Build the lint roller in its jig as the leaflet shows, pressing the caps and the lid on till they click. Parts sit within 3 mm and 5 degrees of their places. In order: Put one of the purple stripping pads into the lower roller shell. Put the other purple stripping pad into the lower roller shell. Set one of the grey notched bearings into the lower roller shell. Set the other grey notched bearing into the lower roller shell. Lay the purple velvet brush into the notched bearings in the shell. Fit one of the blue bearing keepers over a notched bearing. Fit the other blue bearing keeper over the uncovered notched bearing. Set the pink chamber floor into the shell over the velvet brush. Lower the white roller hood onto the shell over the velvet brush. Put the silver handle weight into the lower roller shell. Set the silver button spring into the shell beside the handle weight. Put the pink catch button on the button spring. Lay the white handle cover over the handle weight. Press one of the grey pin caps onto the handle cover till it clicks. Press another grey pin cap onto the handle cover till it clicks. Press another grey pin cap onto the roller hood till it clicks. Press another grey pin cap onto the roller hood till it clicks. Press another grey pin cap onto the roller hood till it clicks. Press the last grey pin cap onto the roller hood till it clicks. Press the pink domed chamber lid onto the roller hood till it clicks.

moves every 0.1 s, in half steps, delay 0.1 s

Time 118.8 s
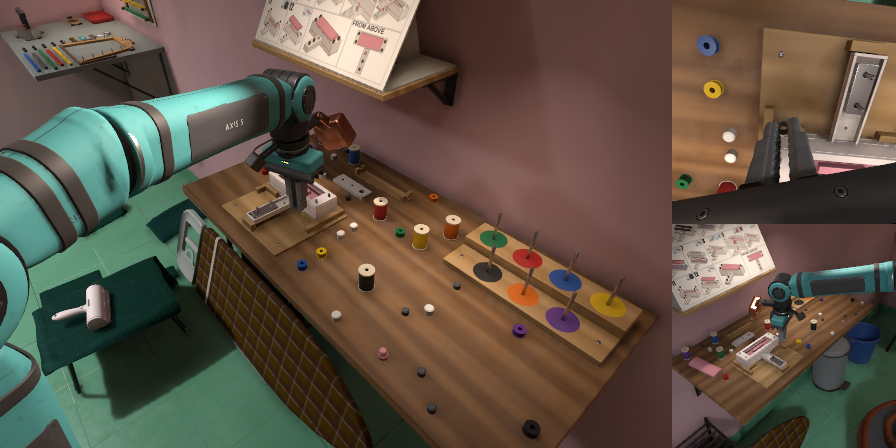C539 R476631432501600500415501552009

R458524580500520502500
R473524553500518502500
R487520529500512502500
hold
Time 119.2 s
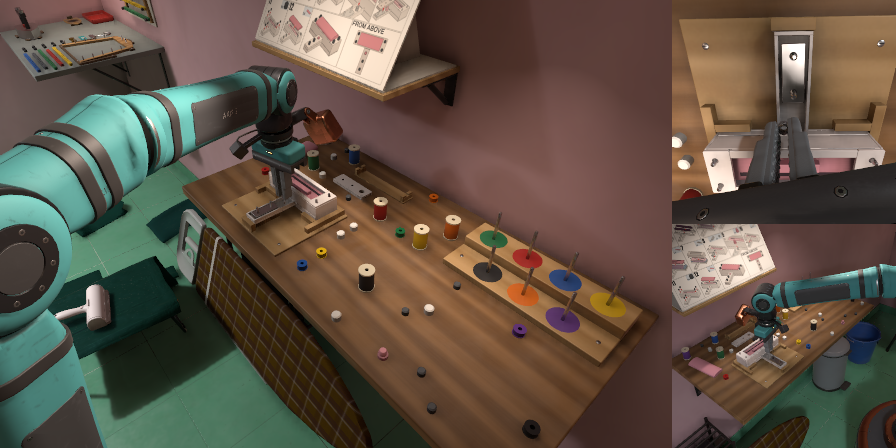C539 R468634446501600499421501562009

hold
hold
hold
hold
hold
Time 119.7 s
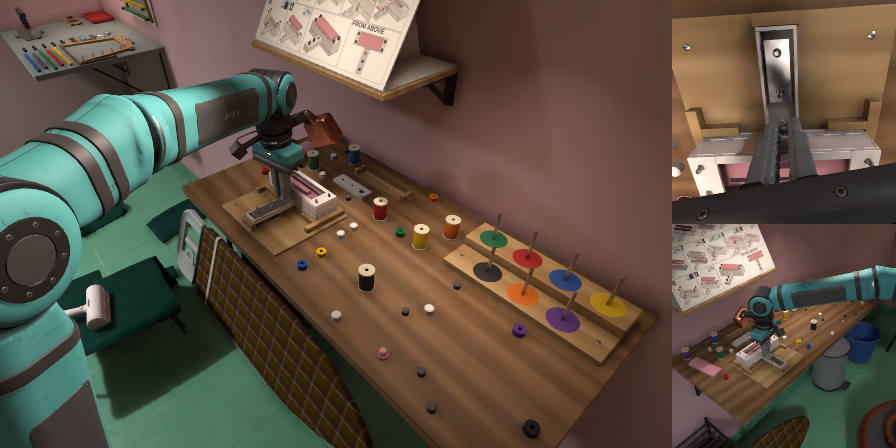C539 R468636448500600499423500564009

R500496496
R502496494
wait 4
R500498498
R500502498
R500508498
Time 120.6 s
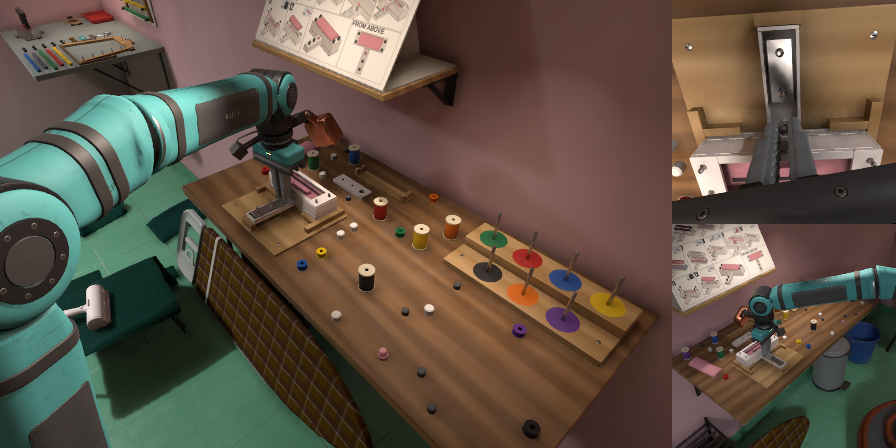C539 R468636448500600499423500564009

R500510498
R500510498
R500508498
hold
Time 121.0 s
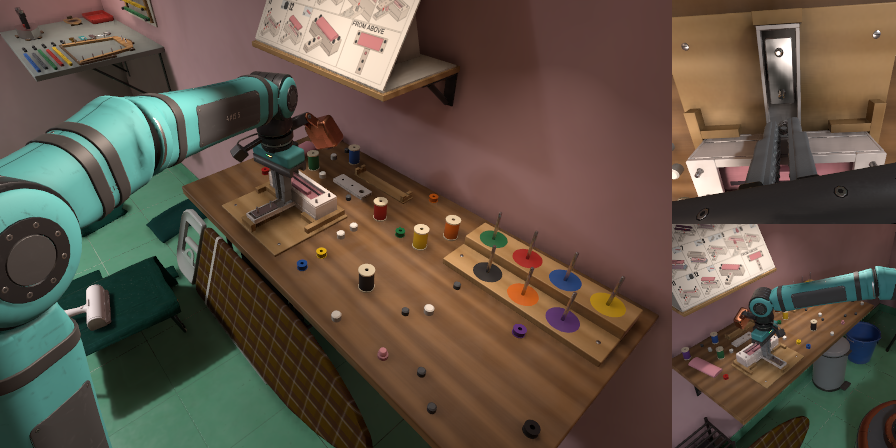C539 R468638448500600499423500564009

hold
hold
hold
R500498498500500500506
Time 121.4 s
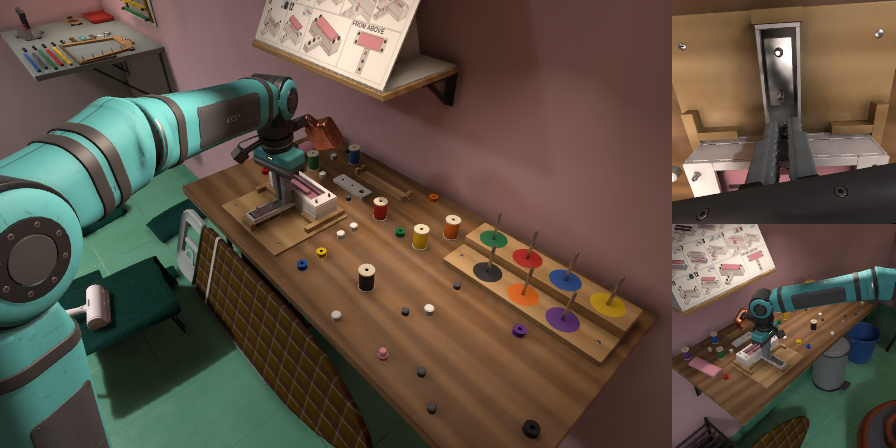C539 R468639448500600499423500564009

R500496498
R500486496502502500500
R500476492502504500500
R505468480502506500500
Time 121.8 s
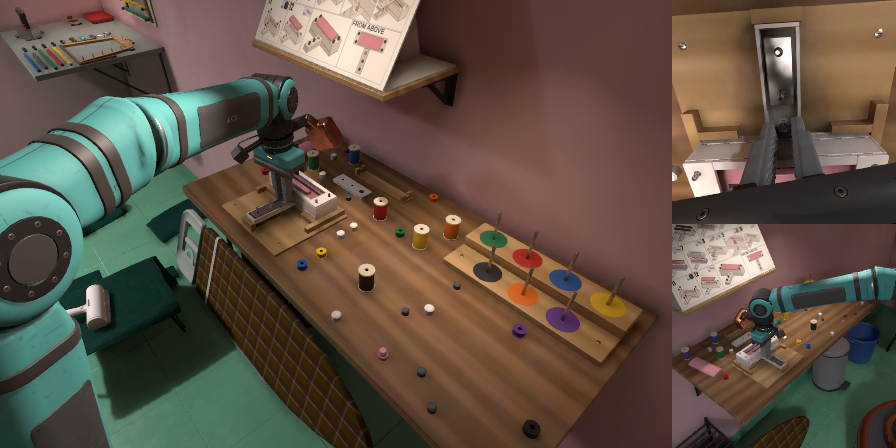C539 R468638448500600500423500564015

R508468466502510500500
R517472439500512500500
R526474411500514500513
R538478386500516500500
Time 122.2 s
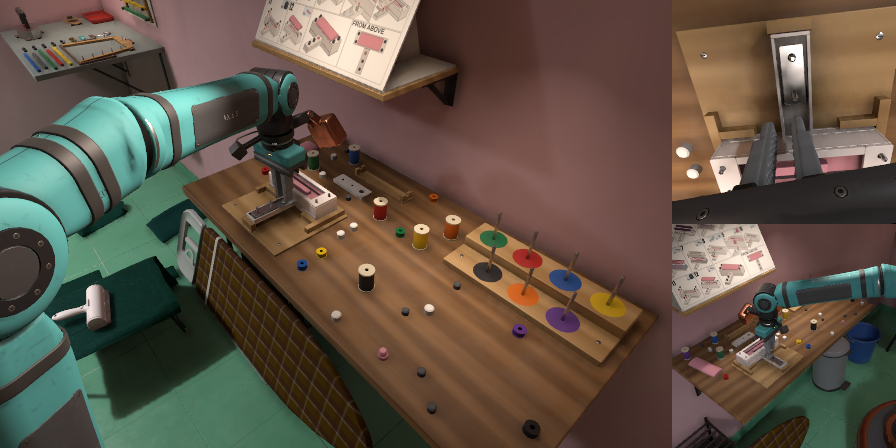C539 R470634443500600500427500568015

R546482370500516500500
R557492365500518500500
R565498365500518500500
R573504367500518500500
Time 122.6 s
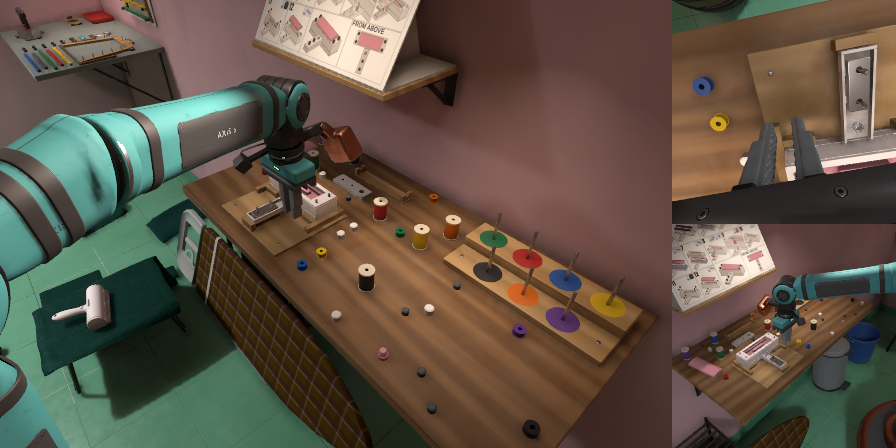C539 R477632424500600501433499574027

R577504370500518500500
R575504370498520498500
R573502367498520498500
R571502365498520498500
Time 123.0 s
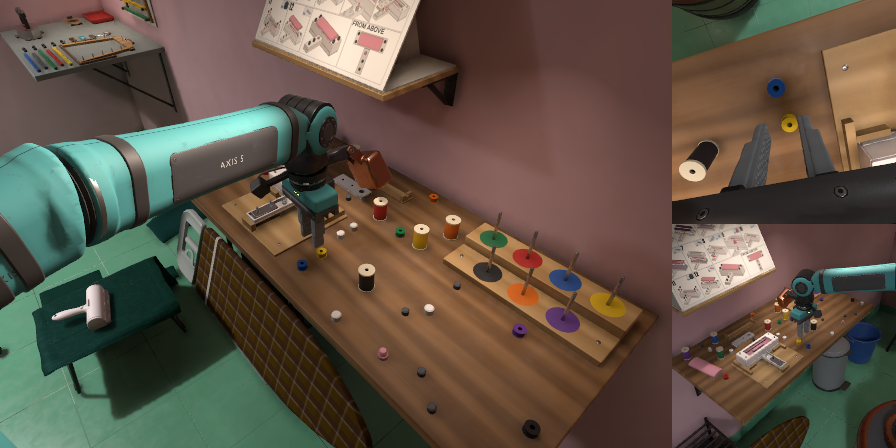C539 R488633405499600501441499580028

R571502365500518498500
R571504365498518500500
R573504365498518500500
R573504367498520500500
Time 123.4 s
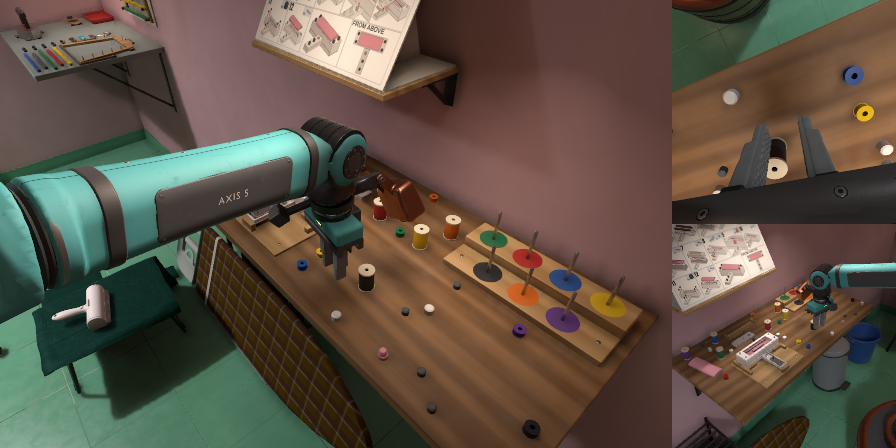C539 R498633385500600501449499586028

R573502367498520498500
R571502369500518498500
R568502375498518498500
R557508395498516498500
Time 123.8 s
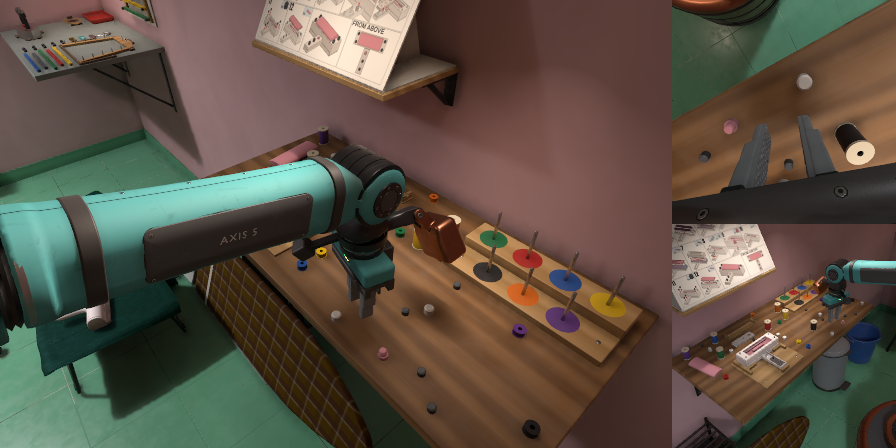C539 R509634366499600501458499591028

R544516420498516498500
R527516449
hold
hold
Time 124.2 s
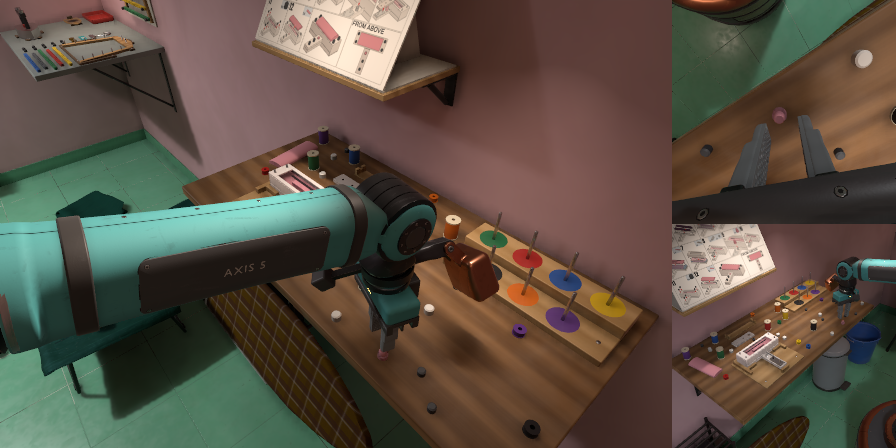C539 R516636354500600501465499594028

R500498496500502500500
R500498498
hold
R500502500
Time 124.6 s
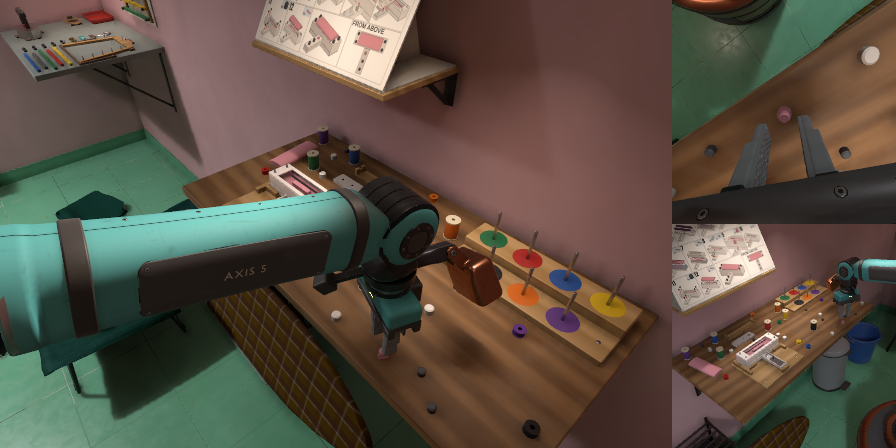C539 R516637353500600500466500594028

R500516500
R500532500
R500540500
R498538498
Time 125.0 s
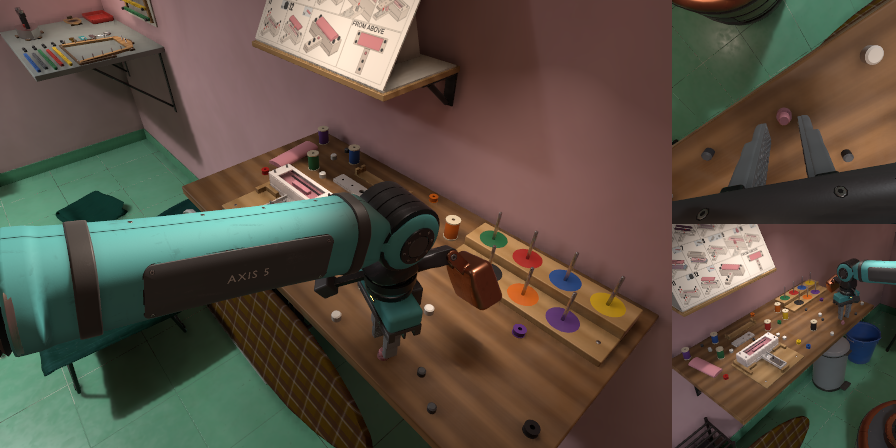C539 R517639353500600500466500594028

R498528498
R498516498
hold
hold
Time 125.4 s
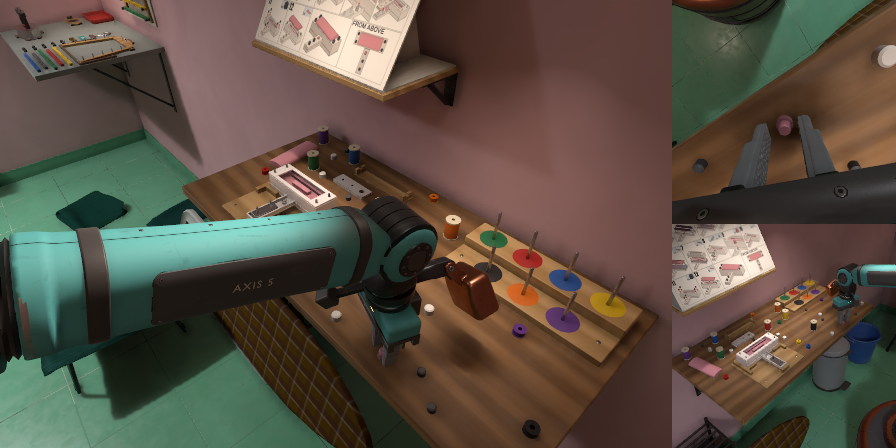C539 R517644353500600500466500594028

hold
R498498500498500500472
hold
hold
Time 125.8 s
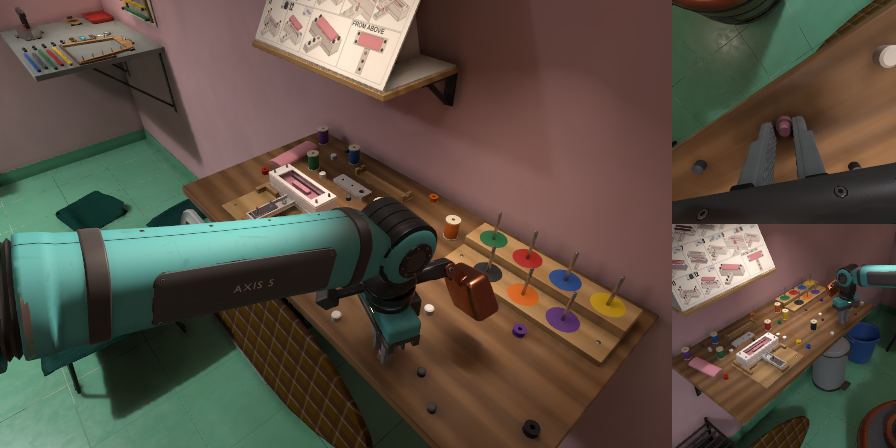C539 R517644353500600500466500594011

hold
R498494500
R496484504
R489472515
R478462535
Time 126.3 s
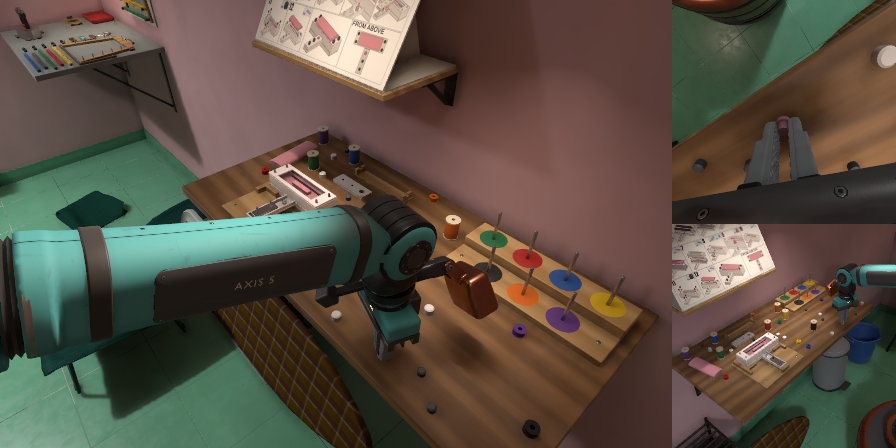C539 R516643353500600499466500594011

R465456562
R450452590
R438458611
R430466625
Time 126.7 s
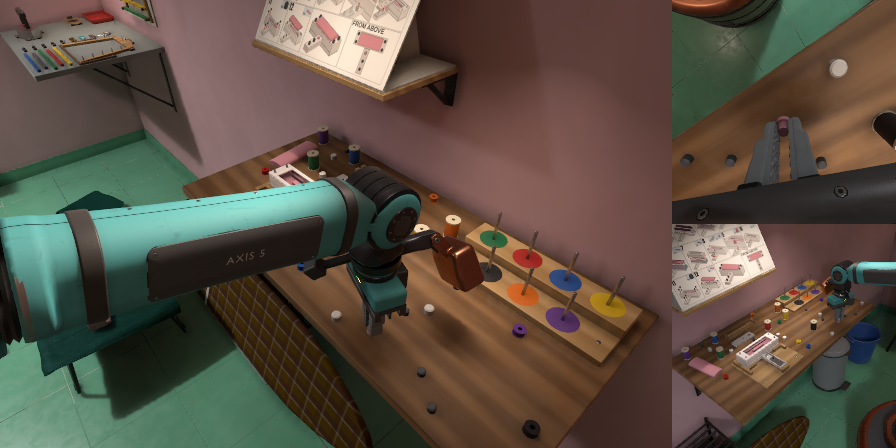C539 R512637362500600499466501594011

R423478632
R421488634
R423494636
R423496636
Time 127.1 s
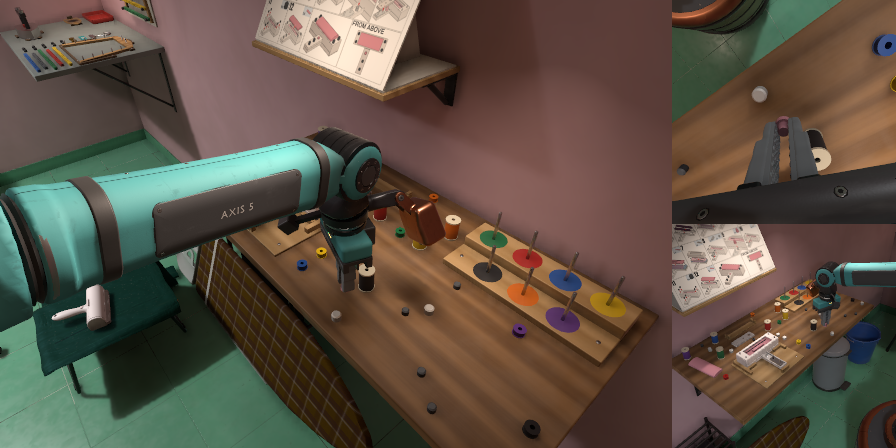C539 R501634382500600499466501594011

R425492636
R423490636
R421488636
R419488634
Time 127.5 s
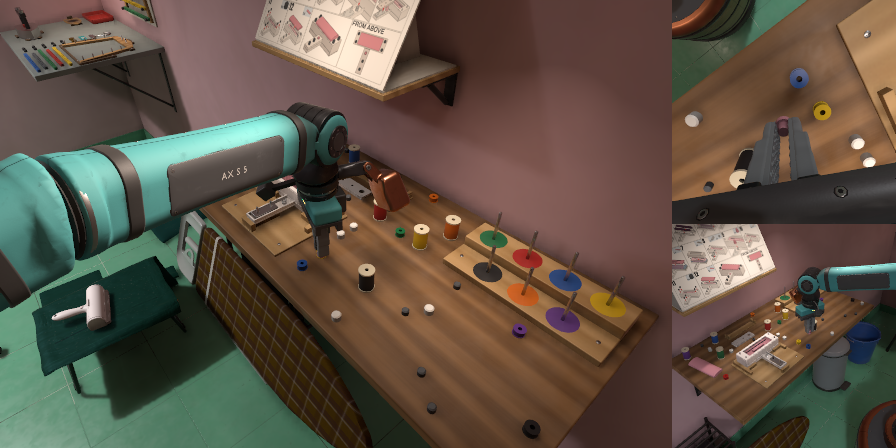C539 R490633402500600499466501594011

R419488634
R421490634
R427494637
R435496639
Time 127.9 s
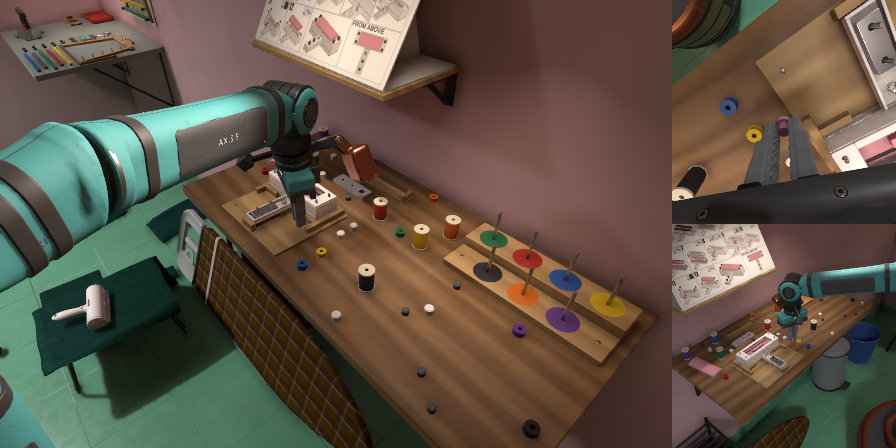C539 R478631423500600499466501594011

R445502631
R458506614
R470510587
R481512555
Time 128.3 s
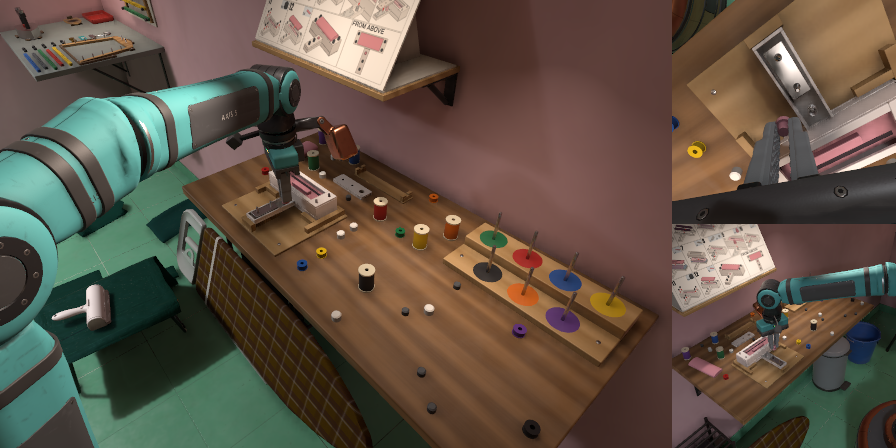C539 R470632442500600499466501594011

R488512531
R495508514502500500500
hold
hold
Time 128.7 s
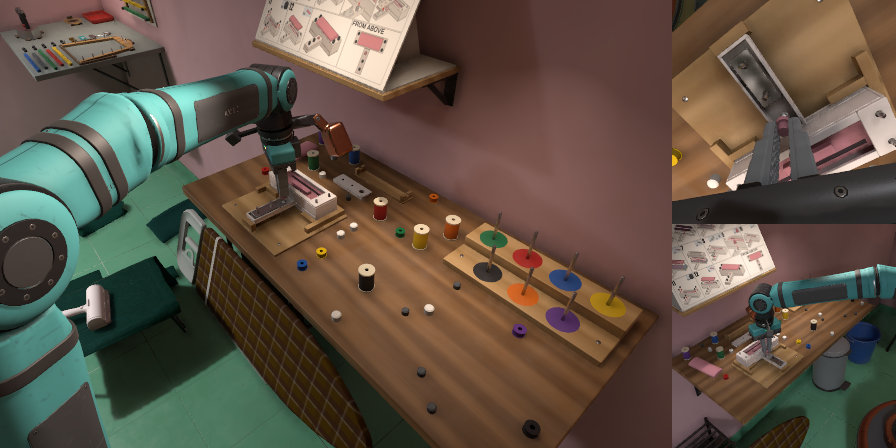C539 R468634448500600500466500594011

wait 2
R498498496502500496500
R496498496505500486500
R494500496509500478500
R494500496511500471500
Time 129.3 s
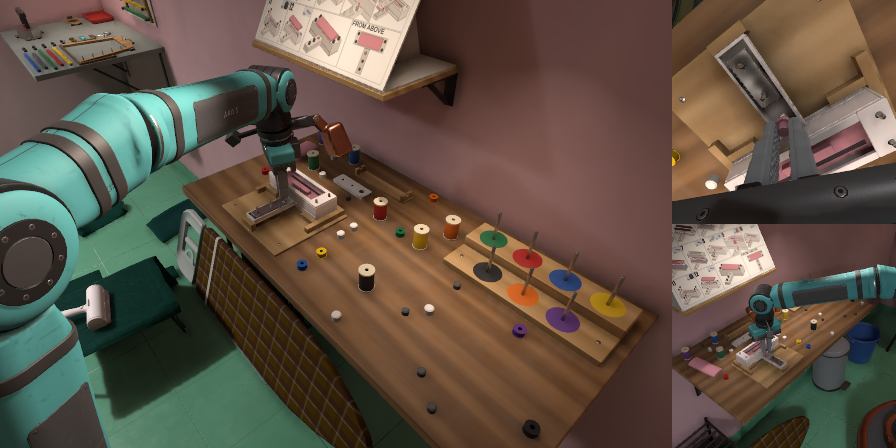C539 R468634448501600500466500594011

R494502496512500469500
R496504496514500465500
R496504496514500465500
R496506496514500465500
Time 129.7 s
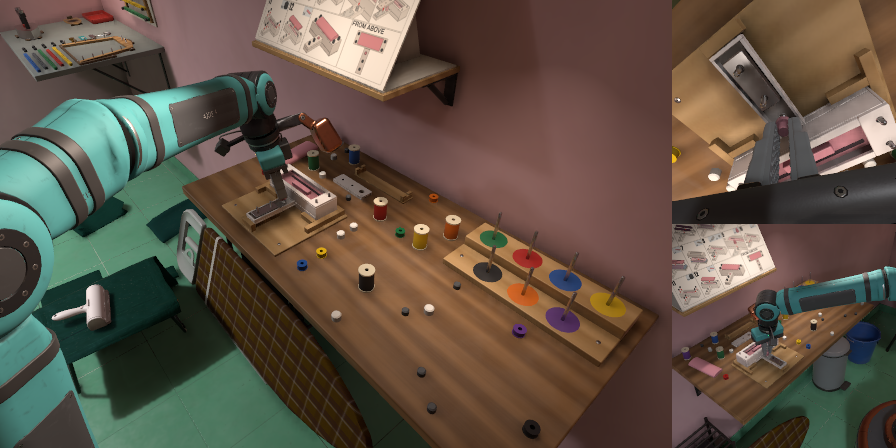C539 R467635448517598506466500594011

R496504496514500465500
R500504498511500471500
R504502500
R508500500500500500500
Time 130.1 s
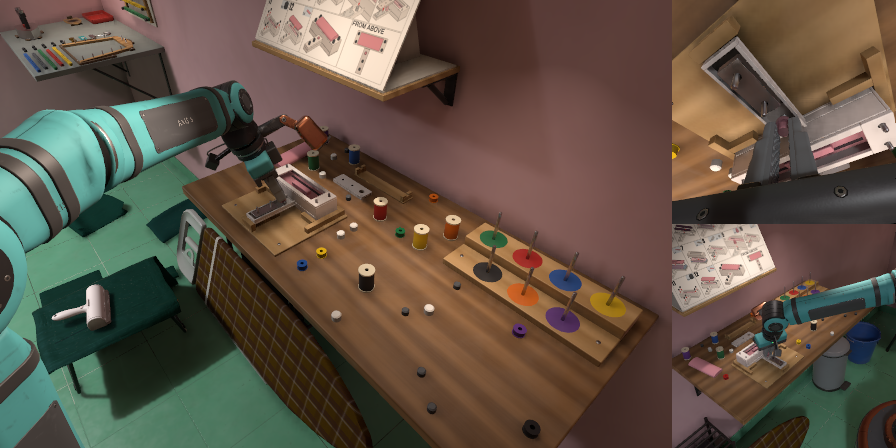C539 R467636447534593512466500594011

R508500500493500520500
R506502498486500535500
R504502498484500545500
R502502498482500549500
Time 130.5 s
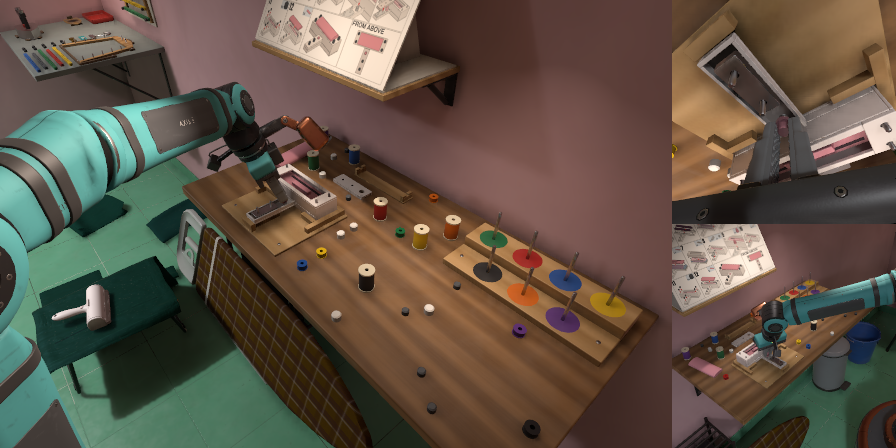C539 R468637448531595511466500594011

R502500498483500551500
R502500500486500543500
hold
hold
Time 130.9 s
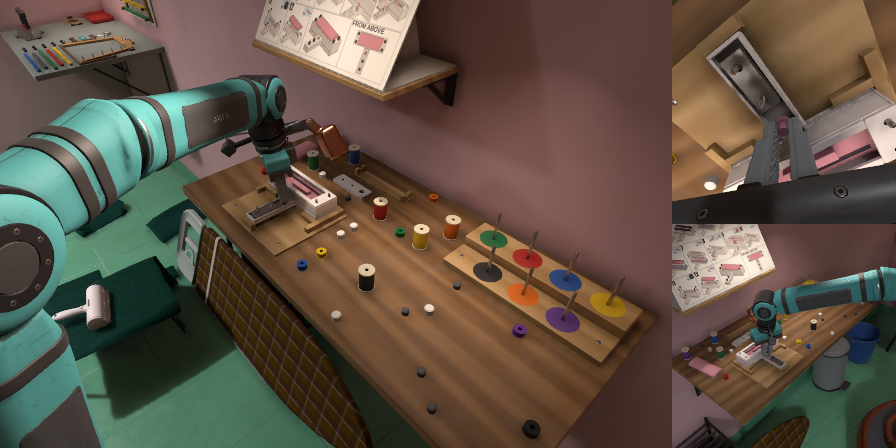C539 R468637448506600502466500594011

hold
hold
hold
R500498496500500500510
R500498496500500500506
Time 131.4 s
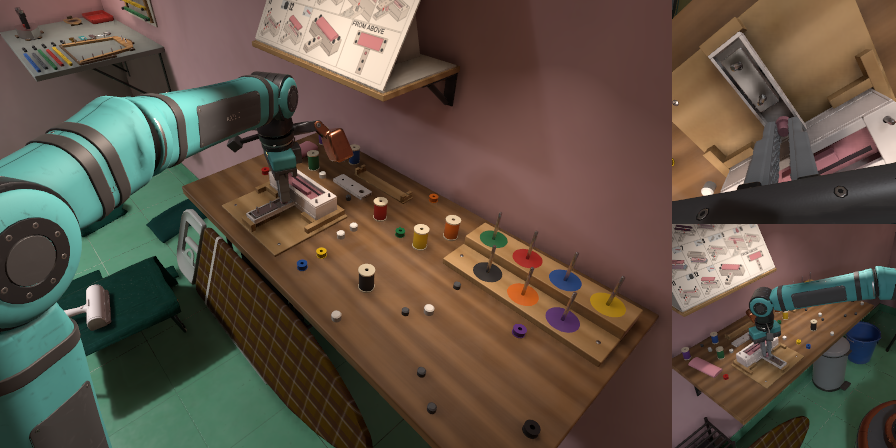C539 R468637448500600500466500594011

hold
hold
R500494498
R500484498
R498474498502502496500
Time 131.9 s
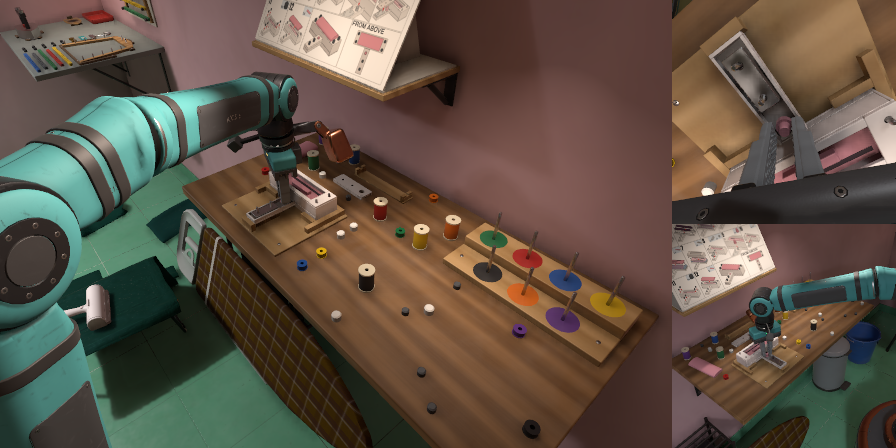C539 R468638448500600500466500594017

R498464496504508490500
R496458496507514482500
R496450494507522474500
R496446494508530468533
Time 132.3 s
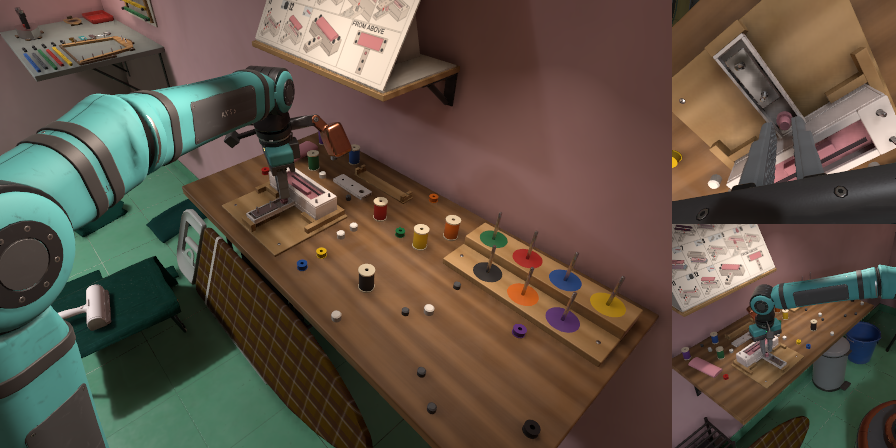C539 R468634448504600501469500595017

R502448498508534464500
R510458506508538462500
R523476519506538460500
R535492530504538460500
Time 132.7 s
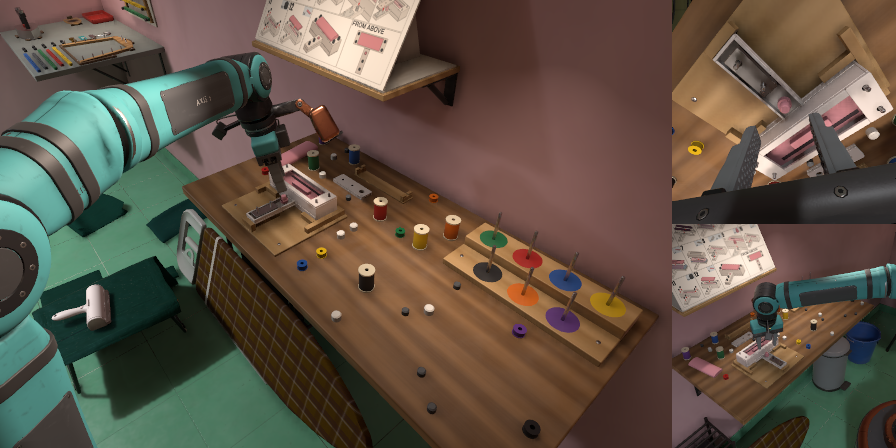C539 R468626448521598503484500599050

R544504538500538460500
R548508540498538460500
R546504540496538460500
R544500540496536460500
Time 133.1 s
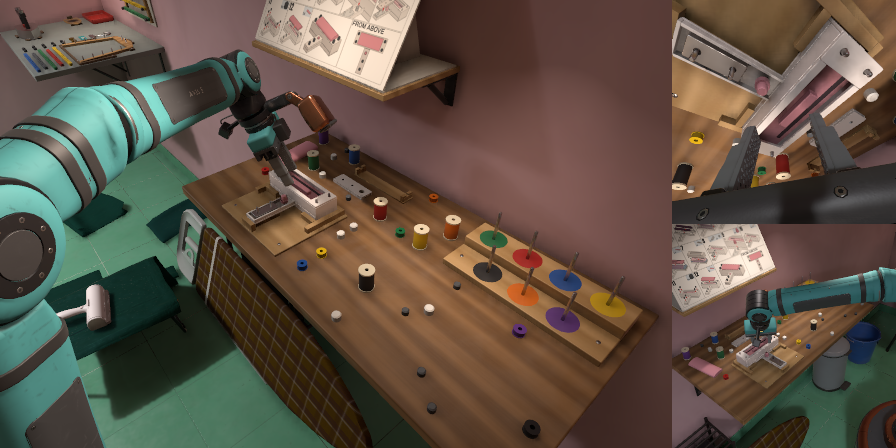C539 R474626453540591498505500600050

R542498536494536462500
R542496538492538462500
R546504540490540463500
R552510545488542465500
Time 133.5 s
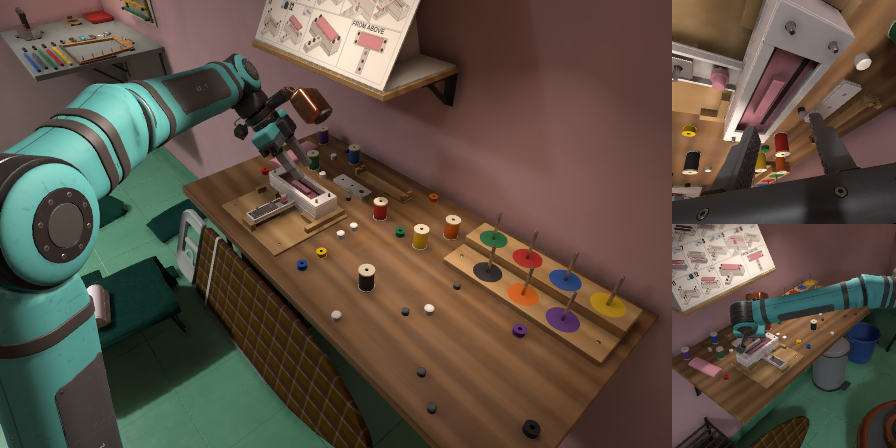C539 R480626459556581486524500597050

R562520549487544469500
R567526553487546473500
R569532557489548479500
R567534557491550486500
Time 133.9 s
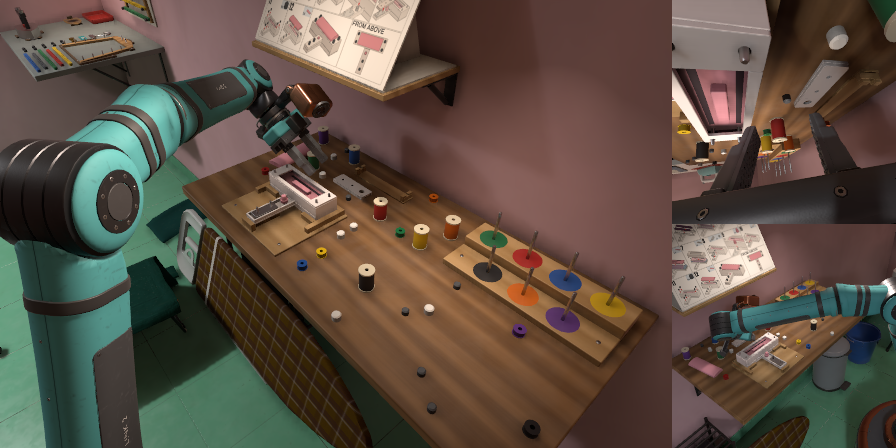C539 R489629466564570468545500589050

R560532549495550490500
R552530535496550494500
R537524518496542496500
R526516505496532498500
